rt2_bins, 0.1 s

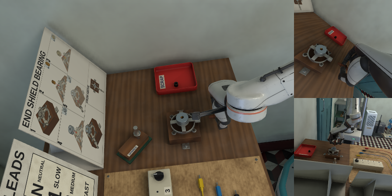R 618 -24 34, 1 -3 -100, 15 -99 3, 0, tips 24 53 153, 26 80 156, 9 62 90, -14 60 80, -31 59 73. Base. Camera 686 548 835, 16 -63 -76, -99 -9 -14

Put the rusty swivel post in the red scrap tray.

0 135 120 131 127 128 134 255 128 128 128 128 128 128 128 128 128 128 128 128 128 128 128 128 128 128
